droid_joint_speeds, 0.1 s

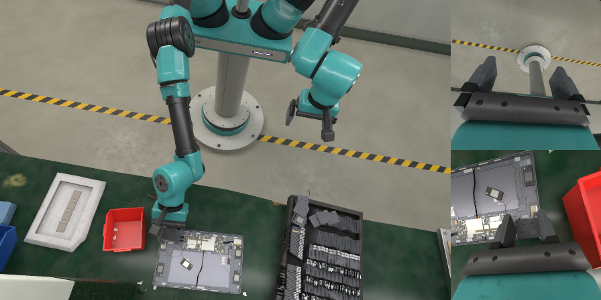R joints -8 79 51 -66 19 -126, 957 -80 37, 66 5 -75, 8 -100 0, 41. L joints -9 31 101 -25 54 24, 621 249 252, 0 0 -100, 0 -100 0, 94. Camera 1073 35 874, -45 0 -89, -16 98 8

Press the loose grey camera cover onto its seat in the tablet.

[-0.01, 0.03, -0.05, 0.06, 0.02, -0.06, 0.63, 0.00, 0.01, -0.01, 0.00, 0.00, 0.00, 0.00]
